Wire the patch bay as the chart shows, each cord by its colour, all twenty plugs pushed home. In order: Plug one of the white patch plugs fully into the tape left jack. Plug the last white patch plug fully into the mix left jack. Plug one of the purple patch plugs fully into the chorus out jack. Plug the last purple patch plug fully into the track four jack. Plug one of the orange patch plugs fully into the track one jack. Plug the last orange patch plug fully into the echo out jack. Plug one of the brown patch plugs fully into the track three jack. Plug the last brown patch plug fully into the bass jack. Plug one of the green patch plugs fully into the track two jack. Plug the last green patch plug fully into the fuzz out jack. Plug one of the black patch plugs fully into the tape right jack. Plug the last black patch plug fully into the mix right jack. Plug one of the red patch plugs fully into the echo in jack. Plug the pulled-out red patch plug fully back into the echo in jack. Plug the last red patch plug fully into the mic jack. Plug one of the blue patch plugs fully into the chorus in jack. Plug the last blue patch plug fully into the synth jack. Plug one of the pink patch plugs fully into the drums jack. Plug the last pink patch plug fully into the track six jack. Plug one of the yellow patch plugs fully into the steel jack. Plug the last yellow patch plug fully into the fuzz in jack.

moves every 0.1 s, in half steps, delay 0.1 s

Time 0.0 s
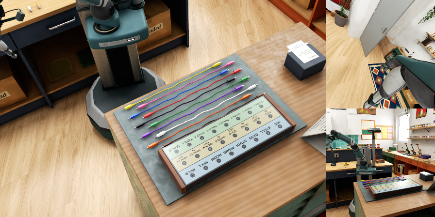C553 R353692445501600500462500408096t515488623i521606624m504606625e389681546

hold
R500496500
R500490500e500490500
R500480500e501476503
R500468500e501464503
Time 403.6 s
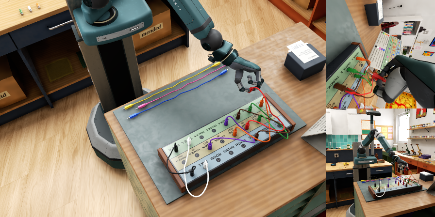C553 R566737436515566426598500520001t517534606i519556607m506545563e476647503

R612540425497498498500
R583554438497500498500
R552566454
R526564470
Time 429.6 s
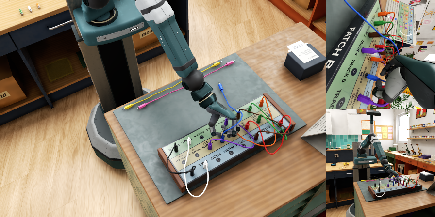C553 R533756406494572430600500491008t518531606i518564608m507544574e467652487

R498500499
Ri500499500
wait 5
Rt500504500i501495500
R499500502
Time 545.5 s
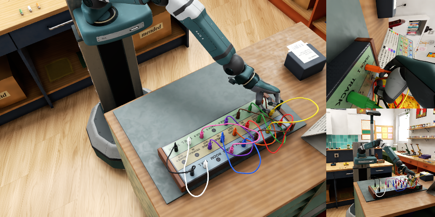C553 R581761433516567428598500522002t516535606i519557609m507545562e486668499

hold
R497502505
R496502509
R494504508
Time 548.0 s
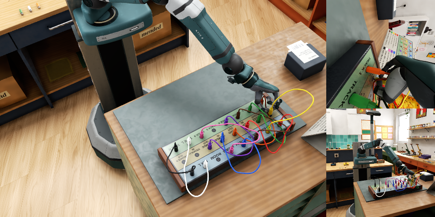C553 R580761435516567428598500522002t517534607i520556608m507545562e486667499

R504504498
R504504501
R502504504
R499504502
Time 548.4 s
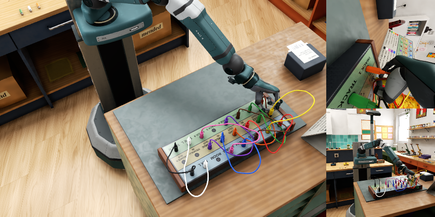C553 R581761435516567428598500522002t516534607i520556608m507545562e486667499

hold
R498504499
hold
hold
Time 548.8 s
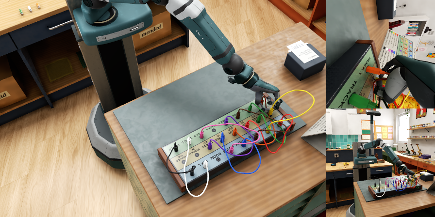C553 R580761435516567428598500522002t517534607i520556608m507545562e486667499

hold
hold
R500500500t502511494i501490495m500500501
R500496500t502506496i500497497m500499505
R500494500t501499500i499504500m500499507
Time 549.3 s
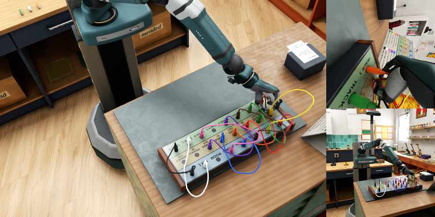C553 R580761435516567428598500522002t517534607i519556608m507544565e486667499

R501490498t501497501i499507500m500497509
R503482490t501496501i499507501m500499508
R504472481t500497499i499504500
R504474483
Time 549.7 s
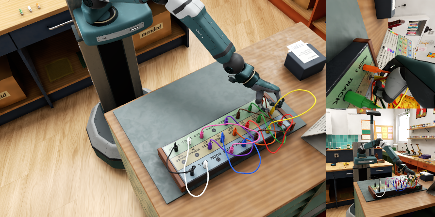C553 R581758433516567428598500522007t518531607i518563608m507543574e486666499

R505482493t500500499
Ri500499500
hold
hold
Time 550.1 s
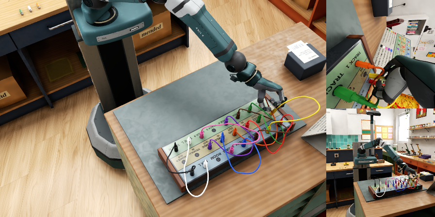C553 R581755432516567427598500521007t518531606i518563608m507543574e485665499

hold
hold
Rt500501500
hold
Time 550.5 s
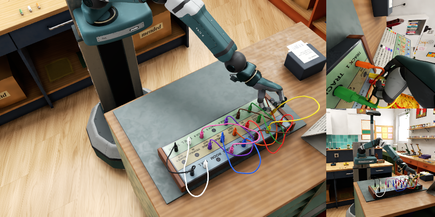C553 R581756432516567427598500521007t518531606i518563608m507543574e485665499

hold
hold
R498500503t500505500i501495500
R497500505
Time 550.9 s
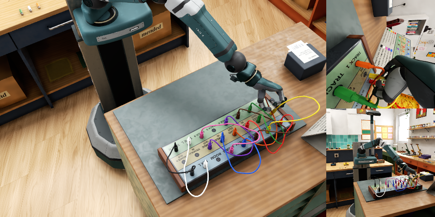C553 R581756432516567428598500521005t518532606i518562608m507543574e485665499

R499500504i501495500
R499502502i501495500
R500504500t500498500i500499500
R498506499t501505496i501492495m500500498
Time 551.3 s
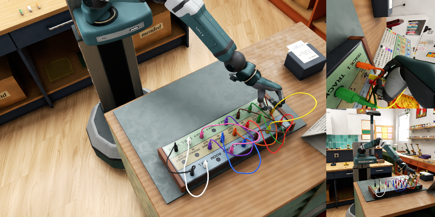C553 R581756433516567428598500522000t518535607i519557609m507543574e485665499

Rt502514490i503485489m500500497
R500504500t503523485i505479485m500500497
R500504500i505479485m500500497
Rm500500497
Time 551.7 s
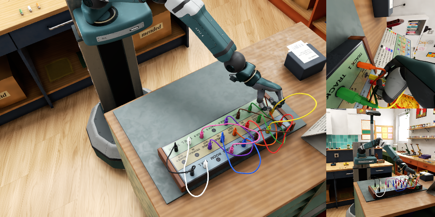C553 R581756433516567428598500522000t518535606i518557608m507543571e485665499

Rm500500497
Rm500500497
hold
R497506498m500500497
R495510497
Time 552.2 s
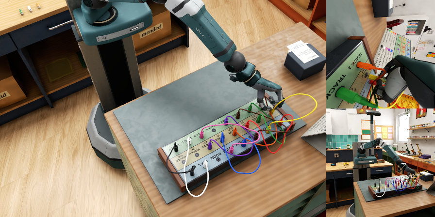C553 R581756433516567427598500522000t518535607i518557608m507543567e485665499

R496514495i505478484m500500497
R498518496t503524484m500501498
R497520498
R496522499502500501500
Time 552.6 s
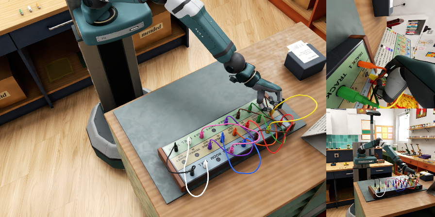C553 R581757432516567427598500521000t517535607i518557608m507544564e486666499

R494524498i505477483m500501499
R494526498
R496524499500500503500
hold
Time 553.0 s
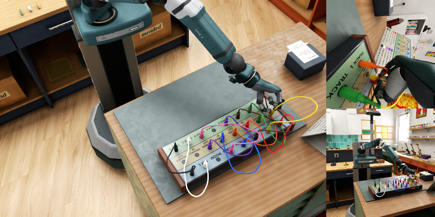C553 R581757432516567427598499521001t516535607i519557608m507545563e486666499

R497514500
R498504503
R499502502
hold
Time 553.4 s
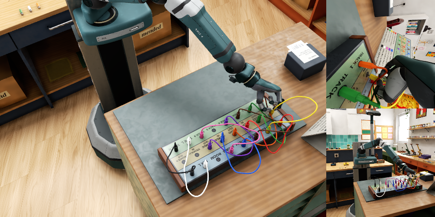C553 R581757432516567428598500521001t516535607i519556608m507545563e485666499

hold
hold
R500504500t505525482i505477483
R502504501
R502508501
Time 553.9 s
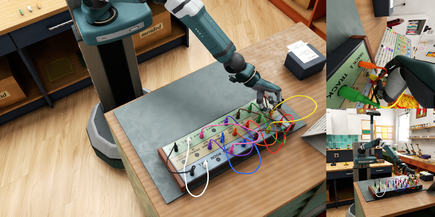C553 R581757432516567427598500521001t516535608i519556608m507545563e485666499

R501512498
R500516497
R498518499
R498522499
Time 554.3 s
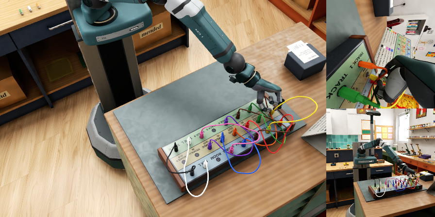C553 R581757432516567427598500521001t516535608i519556609m507545563e486666499

R497524500
R497524500
hold
R499526502
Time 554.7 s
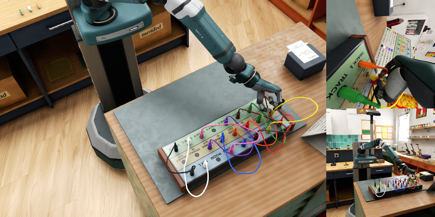C553 R581757432516567427598499521001t515535608i518556609m507545563e486667499

R500528503
R498528503
R493526503
R491526499
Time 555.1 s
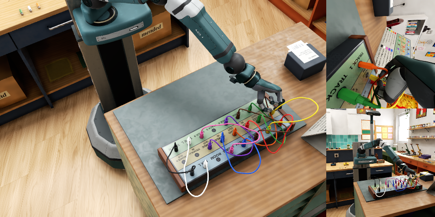C553 R581757432517566427598499521001t515535608i518556609m507545563e486667499

R492528497
R496526495
R500524497
R502514501
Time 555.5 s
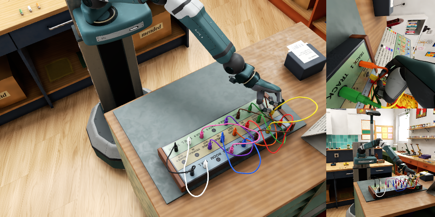C553 R581757432516566427598499521001t515535608i518556608m507545563e486667499

R499502504
R499500504
hold
hold
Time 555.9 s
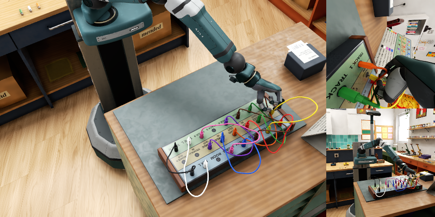C553 R581757432516567428598500521001t515535608i519556609m507545563e485666499

R500504500500500500500
hold
R500504503
R499504504
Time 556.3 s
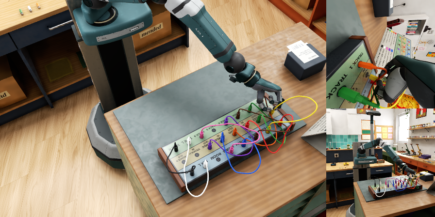C553 R581757432516567428598500521001t515535608i519556609m507545563e485666499

R500504507
R499506509
R500508507500498500500
R498508506
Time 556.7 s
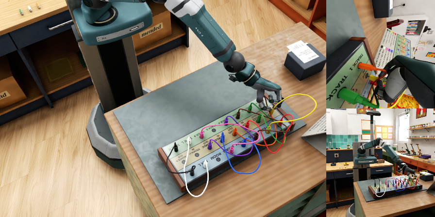C553 R581757434516567428598500522001t515534608i519556608m507545563e485665500

R499510504
hold
R499512502
R500510500
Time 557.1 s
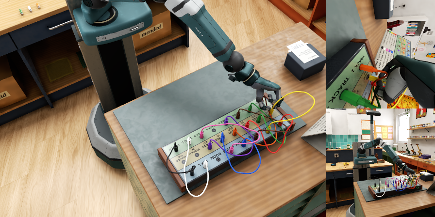C553 R581757434517567427597500522001t515534608i519556608m507545563e486665500

hold
R500512500
hold
R498512499
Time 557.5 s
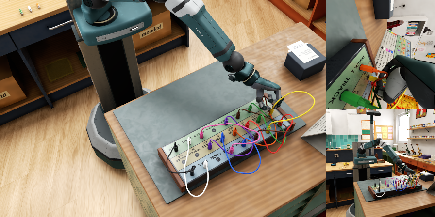C553 R581757434517567427597500522001t515534608i519556608m507545563e486665500

hold
hold
R500514500
R500516500
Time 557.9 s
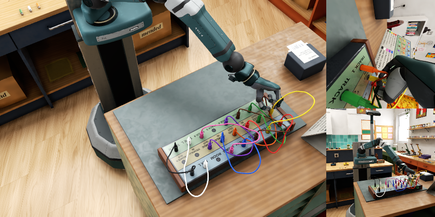C553 R581758434517567427597500522001t515534608i519556608m507545563e486665500

R498520499
R498522499
R498524499
R498526499
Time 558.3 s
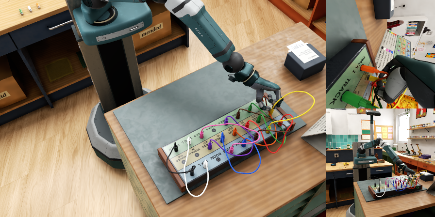C553 R581758435517566427597499522001t515534608i519555608m507545563e486666500

R500524497
R500520497
hold
hold
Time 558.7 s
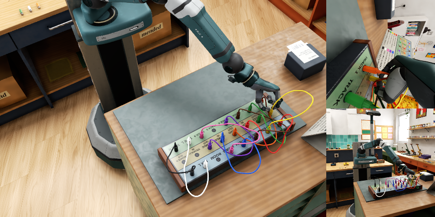C553 R581759435517566427597499522001t515534608i519555608m507545563e486666500

R500514497
R500510497
R501508498
hold
Rt506527481i505477484
hold
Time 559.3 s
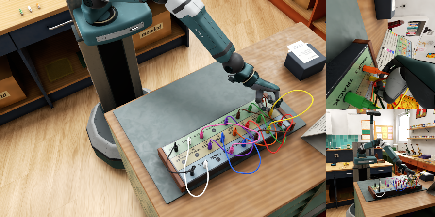C553 R581759435517567427597500522001t515534608i519555608m507545563e486666500

R501502498
hold
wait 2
R500500500
hold
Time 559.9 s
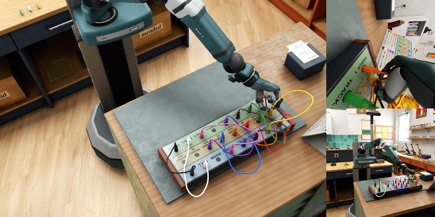C553 R581759435517567428597500522001t515534609i519554608m507545563e486666500

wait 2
Rt506528480i505477483
R501504498t505525483i504481486m500500501
R500508497t503512492i501495494m500499505
R500510497t502496497i499511499m499498510
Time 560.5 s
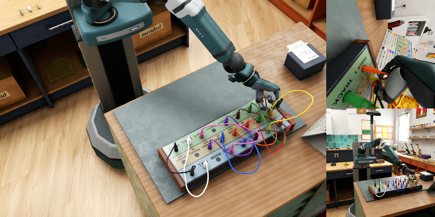C553 R581759435517567427597500522001t515533609i519554608m507545564e486666500

Rt501492497i498516500m499499509
Rt502488499i498517501
R500500500500500500500t501490501i499508501m500500502
Rt501496501m500500502
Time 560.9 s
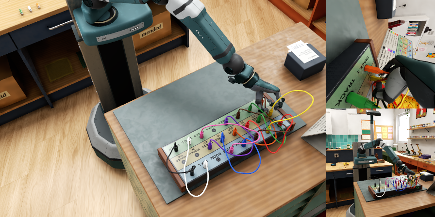C553 R581760434516567428598500522019t517524606i517571608m506543573e486667499

Ri500499500m500500501
Rt500501500
R500498500
hold
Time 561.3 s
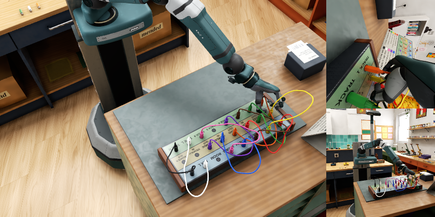C553 R581760434516567428598500522019t517523607i517571608m506543574e486667499

hold
R500498500
R500494503
R497486510
R496474519500498500500
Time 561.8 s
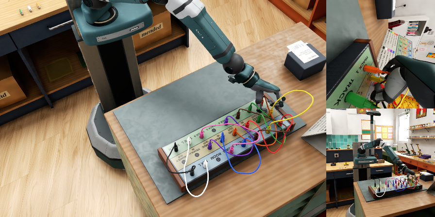C553 R581759435517567428597500522019t517523607i517571608m506543574e486665500

R493458527
R492438529500496500500
R478440531
R459458534
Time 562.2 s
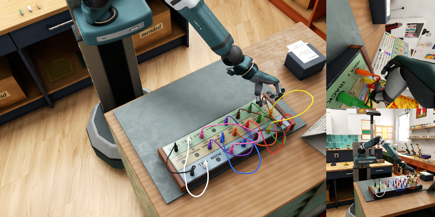C553 R579749440518567428597500524019t517523607i517571608m506543574e482654504

R434470541
R415468550
R401462560
R393460564
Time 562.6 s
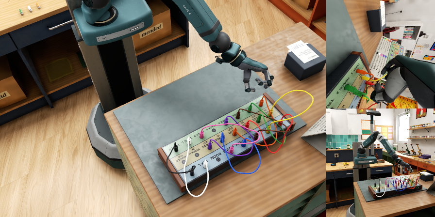C553 R565742450519567428597500525019t517523607i517571608m506543574e472639510

R385464551500502503500
R376470530500506503500
R370478504502512501500
R367484480502518501500
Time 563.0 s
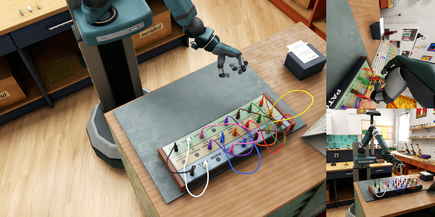C553 R537734460516567427598500521019t517523607i517571608m506543574e457625517

R367490463502522501500
R369494454499524502500
R372496446499526502500
R371498440500530500500
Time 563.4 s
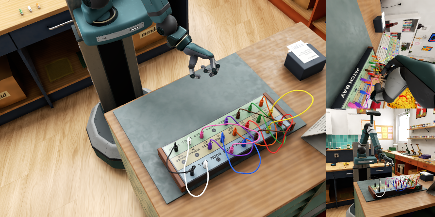C553 R510732452504567426600500505019t517523607i517571608m506543574e445619518

R370500438500532500500
R371500436500532503500
R372500434500532503500
R372498434499534502500
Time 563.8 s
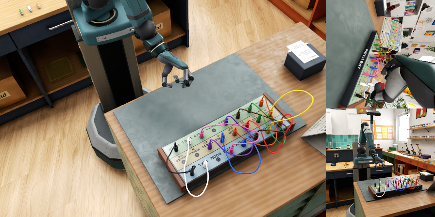C553 R488732442490568427599500486019t517523607i517571608m506543574e437617516

R371500436499534502500
R370500435499534502500
R370500435499534502500
R370500435499534502500
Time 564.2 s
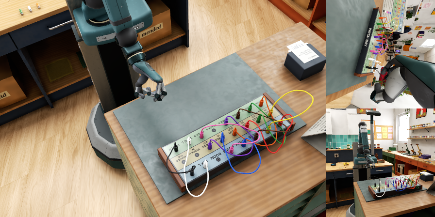C553 R462732430473567431593500463019t517523607i517571608m506543574e430617513

R378500441499532502500
R392500448499528502500
R412498458499522502500
R433498467499516502500
